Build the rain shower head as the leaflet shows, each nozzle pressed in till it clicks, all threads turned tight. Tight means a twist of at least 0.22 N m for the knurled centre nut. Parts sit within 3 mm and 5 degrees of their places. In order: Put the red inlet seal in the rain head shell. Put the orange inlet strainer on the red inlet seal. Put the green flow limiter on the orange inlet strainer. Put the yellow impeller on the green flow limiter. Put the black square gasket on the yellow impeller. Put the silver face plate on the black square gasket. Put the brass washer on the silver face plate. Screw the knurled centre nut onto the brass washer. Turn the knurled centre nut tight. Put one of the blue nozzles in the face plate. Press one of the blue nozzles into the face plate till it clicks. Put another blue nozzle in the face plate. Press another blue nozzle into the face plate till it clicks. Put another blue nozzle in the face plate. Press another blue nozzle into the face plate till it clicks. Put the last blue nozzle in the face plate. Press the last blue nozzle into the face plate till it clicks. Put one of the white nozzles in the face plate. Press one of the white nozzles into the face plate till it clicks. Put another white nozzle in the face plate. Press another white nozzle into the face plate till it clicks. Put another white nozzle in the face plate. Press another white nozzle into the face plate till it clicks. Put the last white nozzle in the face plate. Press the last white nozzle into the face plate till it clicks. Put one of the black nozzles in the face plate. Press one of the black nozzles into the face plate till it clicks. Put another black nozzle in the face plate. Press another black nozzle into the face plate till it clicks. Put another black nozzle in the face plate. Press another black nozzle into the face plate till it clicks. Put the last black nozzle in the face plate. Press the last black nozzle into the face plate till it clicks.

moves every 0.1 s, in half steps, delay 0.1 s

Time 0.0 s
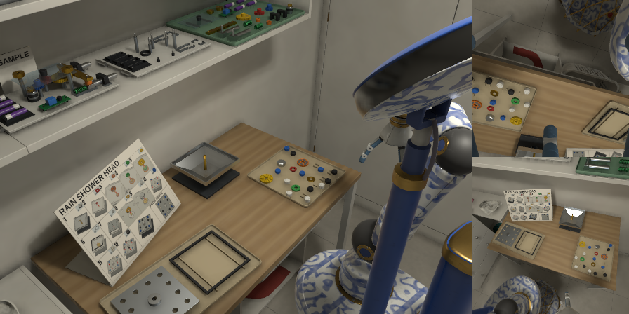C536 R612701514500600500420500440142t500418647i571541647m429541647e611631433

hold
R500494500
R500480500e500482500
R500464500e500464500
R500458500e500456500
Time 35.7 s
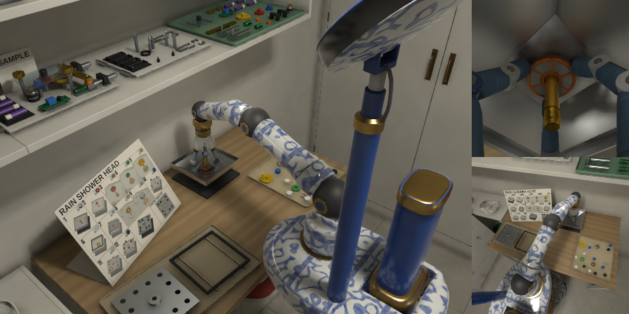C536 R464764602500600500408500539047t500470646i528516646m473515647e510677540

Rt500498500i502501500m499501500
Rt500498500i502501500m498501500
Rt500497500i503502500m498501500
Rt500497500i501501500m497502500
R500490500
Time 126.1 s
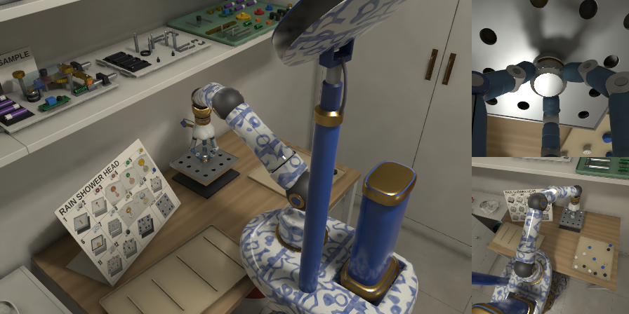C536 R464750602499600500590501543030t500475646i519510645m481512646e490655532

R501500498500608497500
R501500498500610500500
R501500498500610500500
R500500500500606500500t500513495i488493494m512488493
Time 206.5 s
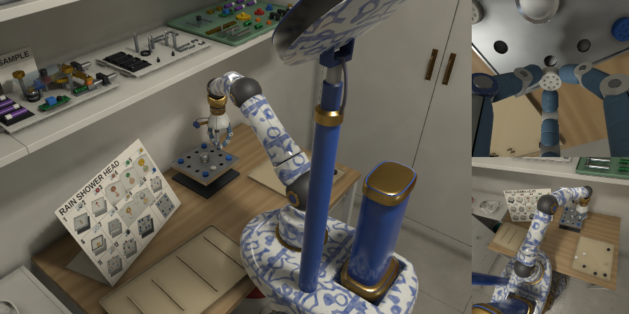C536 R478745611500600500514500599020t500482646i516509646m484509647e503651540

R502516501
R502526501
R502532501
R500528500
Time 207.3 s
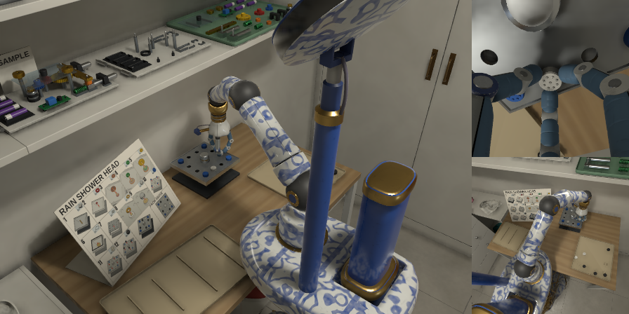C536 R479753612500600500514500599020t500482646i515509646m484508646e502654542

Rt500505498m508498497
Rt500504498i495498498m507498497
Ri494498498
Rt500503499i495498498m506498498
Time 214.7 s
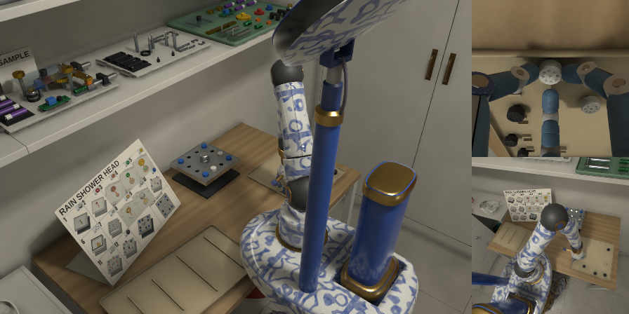C536 R547773571510599510470493595022t500480646i517511646m485509645e532635537

Ri497496499
hold
hold
R500488500
R496476502500498500500
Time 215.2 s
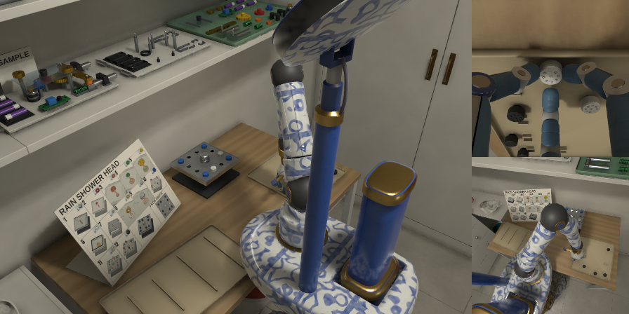C536 R547773571510599510470493595022t500480647i517511647m486508645e532635537

R479462511500492500500i498495499
R457452523500484500500
R436450534500478500500
R421456540500472500500
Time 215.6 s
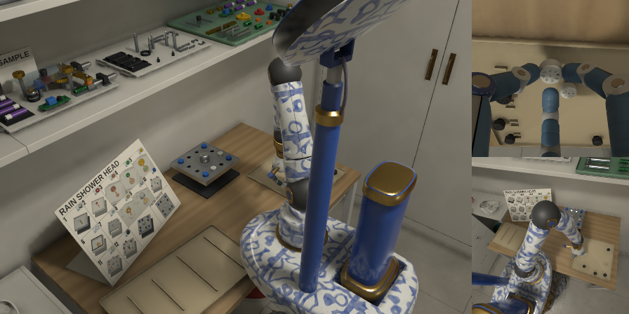C536 R540764574509599511462493592022t500480647i518511647m486508645e530631530

R413460544500470500500
R413460544500470500500
R414460545500470500500
R414460545500470503500
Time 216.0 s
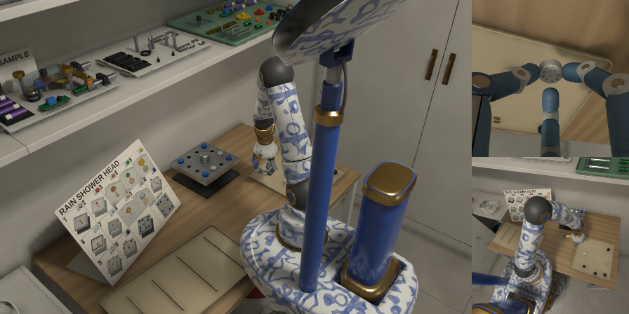C536 R522755584507599512443494582022t500480647i518511647m486508645e524629526

R414460545500470503500i496495498
R414460545502468501500
R416462543500468500500
R413464544500470500500
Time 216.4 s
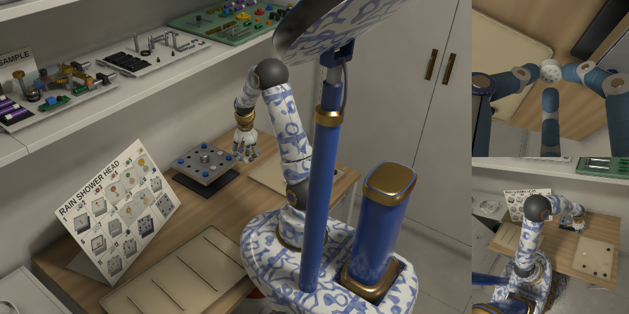C536 R503746594503599514425493566022t500480647i518511647m486508645e520631526

R412468545502470501500
R410476547502468501500
R408486547500468503500
R406496549500468503500
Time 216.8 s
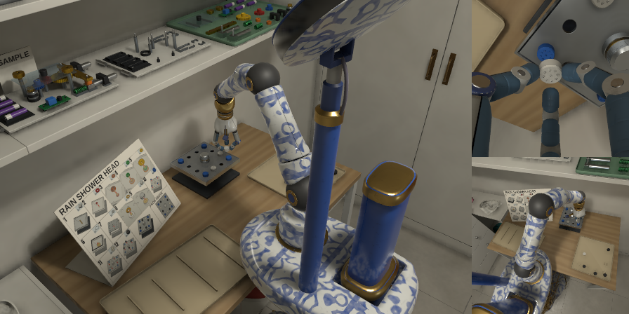C536 R483740604500599514412494546022t500480647i518511647m486508645e515636531

R409506549502468501500
R412512548502470501500
R418518543502472501500
R428520538502476501500
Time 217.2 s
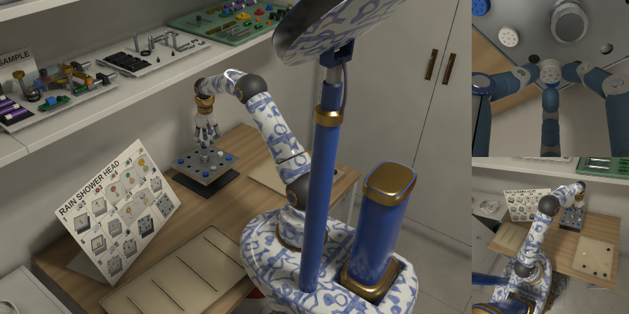C536 R463741615497599513403494525022t500480647i518511647m486508645e507648541

R449516526502482501500
R469510517502490501500
R485504509500496503500
hold
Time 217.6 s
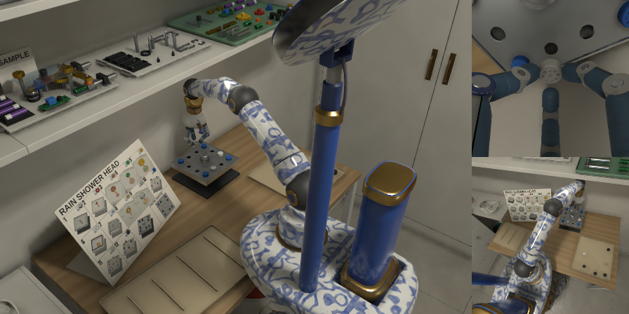C536 R453744620495599512401493514022t500480647i518511647m486508645e501661547

R502500501502500501500
hold
hold
R501508498
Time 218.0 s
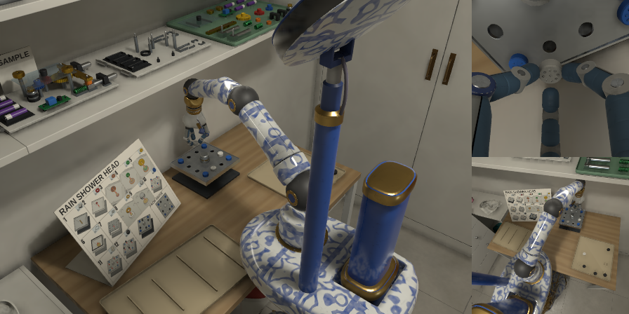C536 R453744620494599513401493513022t500480647i518511647m486508645e501662547

R502516497
R501526496
R504530495
R502526497
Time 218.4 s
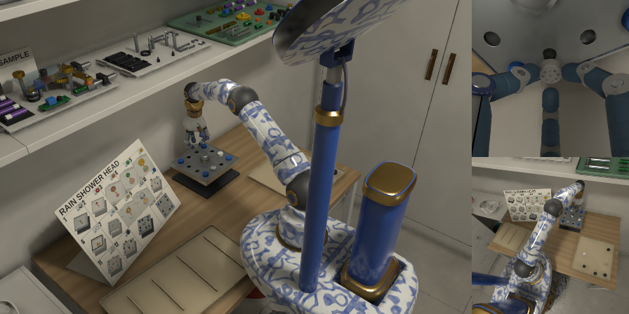C536 R453749619494599513401493513022t500480647i518511647m486508645e501662547

R501520498
R500516500
R500512500
R500506500
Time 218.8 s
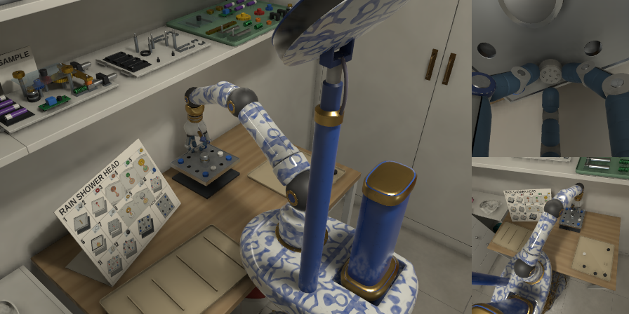C536 R454753619494599513401493513022t500480647i518511647m486508645e501663548

hold
hold
R500500500500498500500t500501500i498497499
Rt500499500i499500500
Ri501501500m499501500
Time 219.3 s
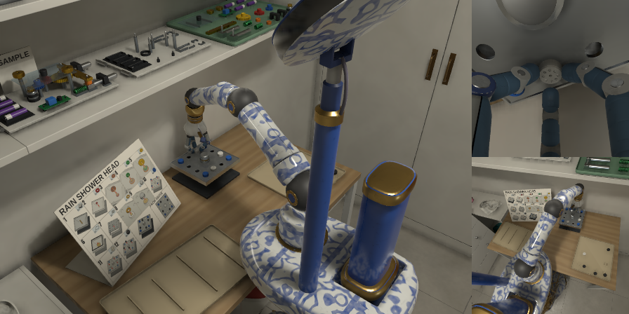C536 R454754619494599513401493513022t500480647i518511647m486508645e501664548

Rt500499500i502501500m498501500
Rt500498500i503501500m497502500
R500498500t500497500i503501500m497502500
R500490500t500497500i503501500m496502501
